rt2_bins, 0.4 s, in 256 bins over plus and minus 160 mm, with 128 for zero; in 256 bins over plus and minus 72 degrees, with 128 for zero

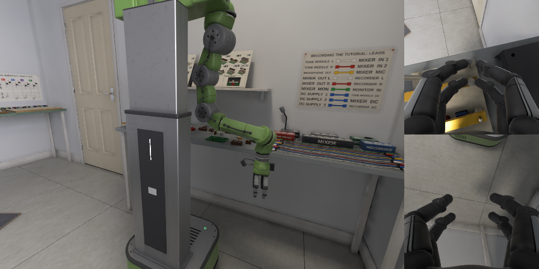R 36 -434 660, 0 0 -100, 98 22 0, 60, tips 18 -38 147, 18 38 147, -18 38 147, -18 -38 147. L 485 667 862, 16 55 -82, 96 -27 0, 10, tips 18 13 147, 18 -13 146, -18 -14 147, -18 13 146. Base. Camera -769 -521 1107, 88 41 -24, 43 -90 2

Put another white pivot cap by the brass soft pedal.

0 128 128 128 128 128 128 134 128 128 128 128 128 128 128 128 128 128 128 128 128 128 122 128 128 128 234 128 128 128 128 128 128 128 128 128 128 128 128 128 128 128
